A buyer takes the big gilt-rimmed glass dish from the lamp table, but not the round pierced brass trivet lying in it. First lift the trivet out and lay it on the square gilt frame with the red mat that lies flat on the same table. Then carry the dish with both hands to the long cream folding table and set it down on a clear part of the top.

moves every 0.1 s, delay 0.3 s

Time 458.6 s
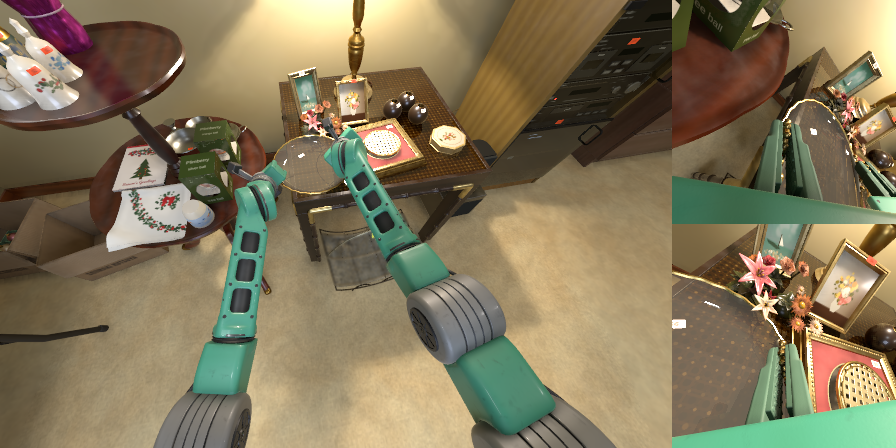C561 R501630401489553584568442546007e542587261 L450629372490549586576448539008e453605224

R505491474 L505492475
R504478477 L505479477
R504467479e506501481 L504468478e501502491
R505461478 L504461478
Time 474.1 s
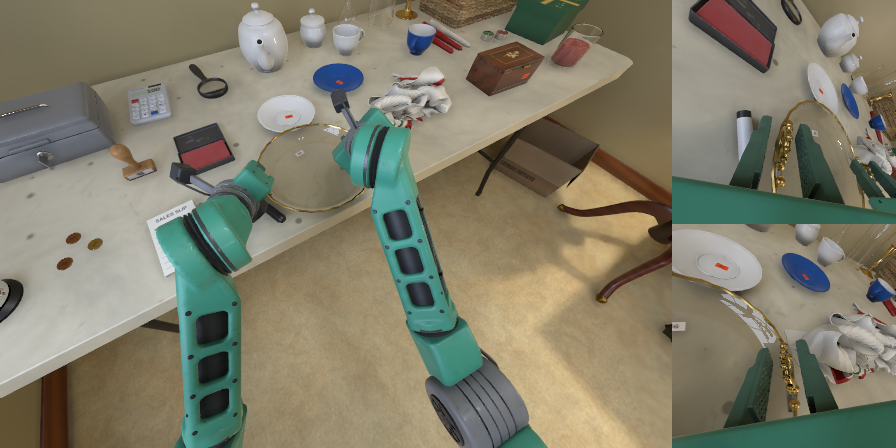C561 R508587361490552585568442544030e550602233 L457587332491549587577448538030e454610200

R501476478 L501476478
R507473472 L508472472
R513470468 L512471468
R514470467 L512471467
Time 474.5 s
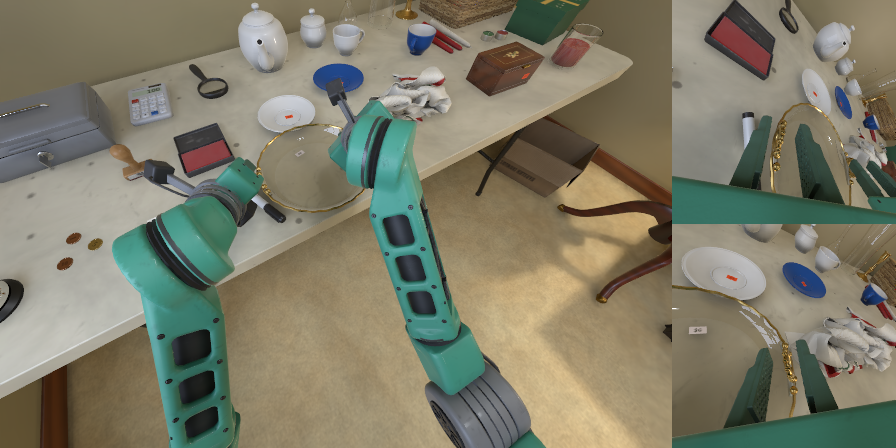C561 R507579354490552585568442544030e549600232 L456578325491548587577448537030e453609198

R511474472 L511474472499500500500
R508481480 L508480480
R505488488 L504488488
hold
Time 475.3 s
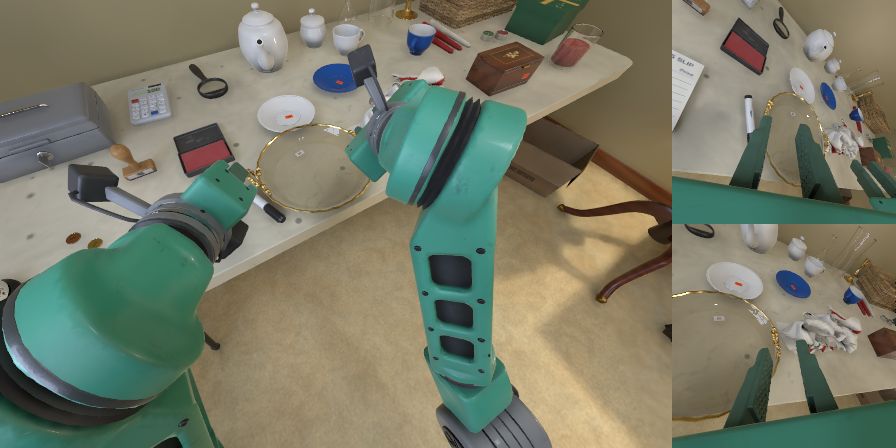C561 R513562336490552585568442544030e551598226 L462562307491549587577448538030e455605195

hold
hold
hold
hold
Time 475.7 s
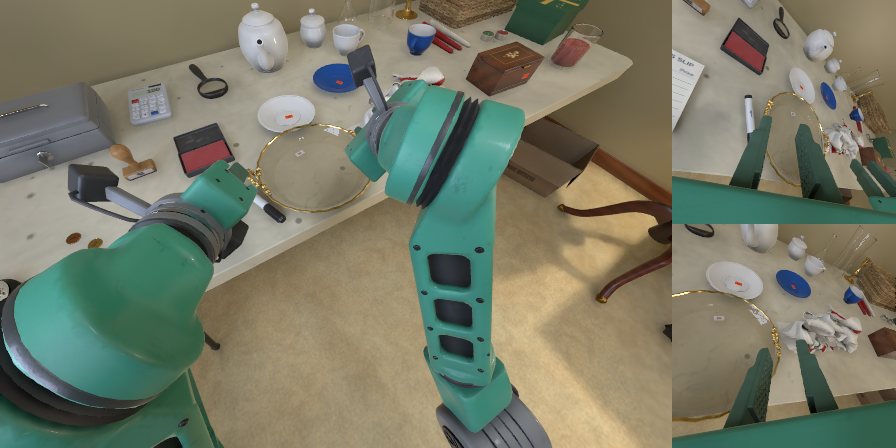C561 R513562336490552585568442544030e551598226 L462562307491549587577448538030e455605195

hold
hold
hold
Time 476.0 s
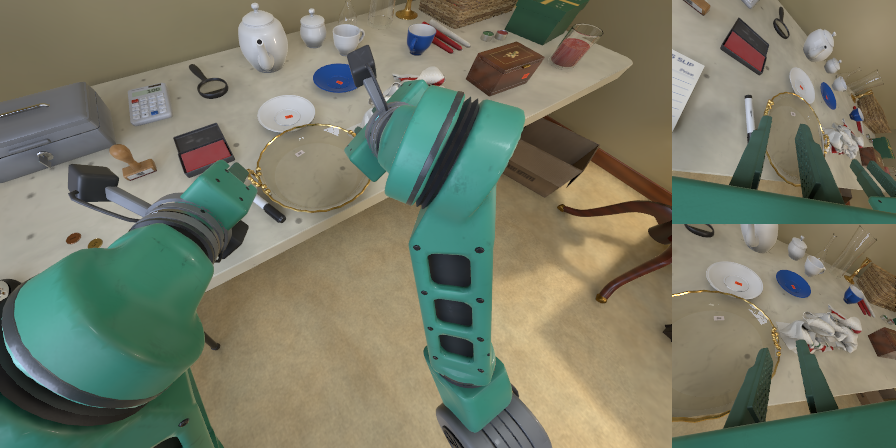C561 R513562336490552585568442544030e551598226 L462562307491549587577448538030e455605195

hold
hold
hold
hold
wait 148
done
